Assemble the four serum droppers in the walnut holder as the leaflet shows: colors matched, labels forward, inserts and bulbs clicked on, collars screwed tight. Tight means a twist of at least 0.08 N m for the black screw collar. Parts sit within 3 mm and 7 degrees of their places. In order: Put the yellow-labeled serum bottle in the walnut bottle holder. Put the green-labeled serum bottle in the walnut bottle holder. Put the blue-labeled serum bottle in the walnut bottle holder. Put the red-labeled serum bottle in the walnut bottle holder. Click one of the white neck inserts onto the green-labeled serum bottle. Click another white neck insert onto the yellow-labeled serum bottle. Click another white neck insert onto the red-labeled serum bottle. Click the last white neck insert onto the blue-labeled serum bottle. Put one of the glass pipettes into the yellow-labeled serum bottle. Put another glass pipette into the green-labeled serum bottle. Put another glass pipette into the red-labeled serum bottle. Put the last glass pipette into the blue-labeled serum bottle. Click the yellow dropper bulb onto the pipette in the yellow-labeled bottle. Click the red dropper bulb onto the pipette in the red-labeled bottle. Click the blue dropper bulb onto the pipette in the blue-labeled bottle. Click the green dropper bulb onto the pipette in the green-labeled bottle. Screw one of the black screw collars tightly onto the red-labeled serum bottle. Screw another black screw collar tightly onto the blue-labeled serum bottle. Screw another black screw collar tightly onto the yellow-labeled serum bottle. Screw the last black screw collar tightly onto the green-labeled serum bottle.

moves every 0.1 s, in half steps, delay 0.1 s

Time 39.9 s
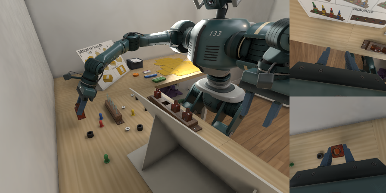C530 R426595384457586472446500584033e481536466 L575570333500600500451500587047e647534322

R597478475500502500500e501460506
R599484484
R604486491
R603490500
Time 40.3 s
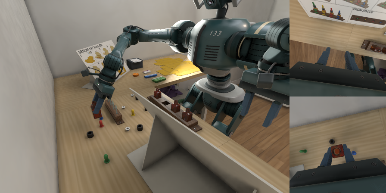C530 R447590380456586473447500585033e481527468 L575570332500600500451500587047e647534322

R602494509500502500500
R602496518
R602498525501502498500
R598500535499502497500
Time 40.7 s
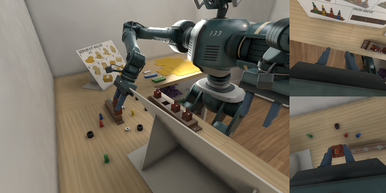C530 R470589383455585473447500585033e481523469 L575570332500600500451500587047e647534322

R595502540
R591504547500502500500
R590506553
R586508558501502498500
